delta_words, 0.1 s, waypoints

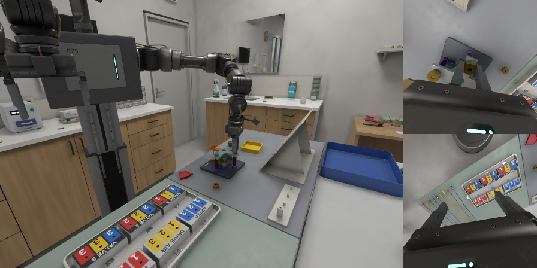R -341 78 423, 0 100 0, 80 0 60, 110. L 149 349 775, 0 100 0, -41 0 -91, 25. Camera 465, -1 33 94, 100 3 0

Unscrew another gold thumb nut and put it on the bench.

R right 0 L up 2 ccw 57 close 25
